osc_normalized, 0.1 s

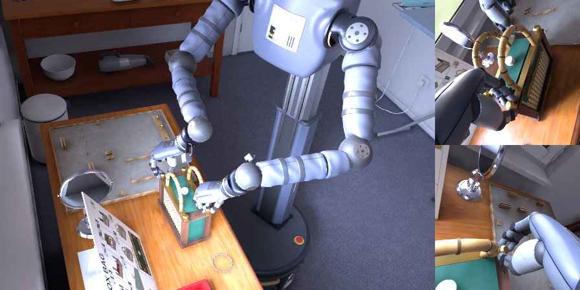R 553 -74 147, 0 0 -100, 57 -82 0, 9, tips 15 34 124, 24 59 125, 6 58 125, -10 41 56, -22 42 51. L 549 125 147, 0 0 -100, -42 91 0, 9, tips 15 -34 124, 24 -58 126, 6 -58 125, -10 -42 57, -22 -42 52. Base. Camera 1247 684 1202, -58 -46 -67, -68 73 9

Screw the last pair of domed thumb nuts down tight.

[0.000, 0.000, 0.000, 0.000, 0.000, 0.000, 1.00, -0.006, -0.024, 0.006, 0.001, 0.015, 0.005, 0.001, 0.010, 0.008, 0.000, 0.000, 0.000, 0.000, 0.000, 0.000, 0.000, 0.000, 0.000, 0.000, 0.000, 0.000, 1.00, -0.001, 0.026, 0.010, 0.002, -0.016, 0.005, 0.001, -0.012, 0.006, 0.000, 0.000, 0.000, 0.000, 0.000, 0.000, 0.000, 0.000, 0.000]
